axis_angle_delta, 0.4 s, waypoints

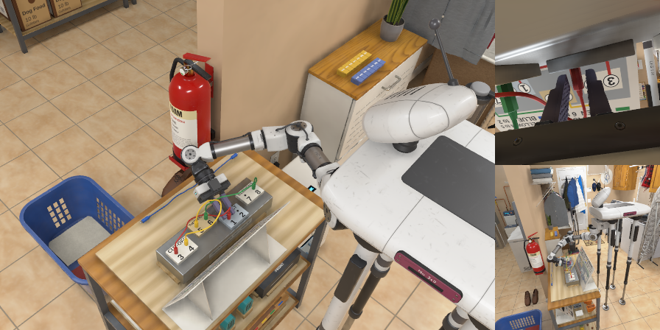R 572 104 907, -91 16 -39, -18 -98 0, 22. Base. Camera -28 786 2175, 41 -52 -75, -74 -67 6

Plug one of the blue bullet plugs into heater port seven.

position: 7.1 -4.7 5.0; rotation: -0.24 -0.92 -0.32 26.4
base: 0.0 0.0 0.0
